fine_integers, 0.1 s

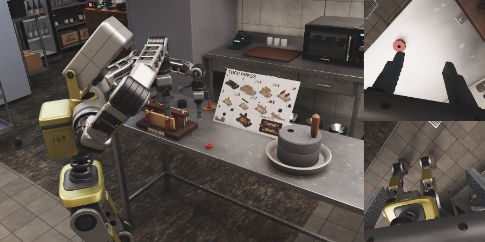R 302 -158 1260, 0 0 -100, 0 -100 0, 110. L 546 234 1018, 0 0 -100, 33 95 0, 54. Base. Camera 103 -1269 1760, 20 87 -45, 96 -26 -6
30248,-15751,126035,31403,-1,13,11000,54593,23358,101797,-5174,-30946,-27,5434,0,0,0

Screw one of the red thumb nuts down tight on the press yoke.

30255,-15753,126026,31411,-1,4,11000,56200,20321,100216,-3144,-31311,-39,5433,30,-2,-2
